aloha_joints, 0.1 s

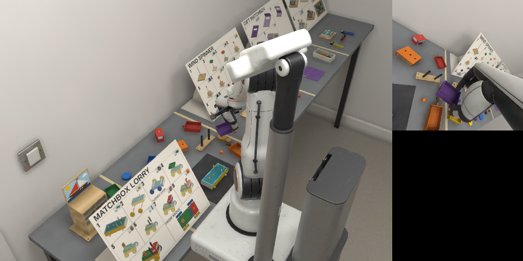R joints 51 1 139 -97 -1 75, 369 -370 130, -11 -20 -97, 85 -53 1, 27, tips 22 33 176, 21 99 178, 9 64 90, -14 60 80, -31 59 73. Torso joints 585. Base. Camera -308 801 1279, 44 -61 -66, -82 -57 -2
[0.890, 0.022, 2.423, -1.691, -0.024, 1.307, 0.20, 0.022, 0.033, 0.176, 0.021, 0.099, 0.178, 0.009, 0.064, 0.090, -0.014, 0.060, 0.080, -0.031, 0.059, 0.073, 0.585, 0.000, 0.000, 0.000]

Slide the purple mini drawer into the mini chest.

[0.700, 0.021, 2.423, -1.601, 0.186, 1.299, 0.09, 0.022, 0.038, 0.175, 0.022, 0.093, 0.177, 0.009, 0.063, 0.090, -0.014, 0.060, 0.081, -0.030, 0.059, 0.073, 0.585, 0.000, 0.000, 0.000]
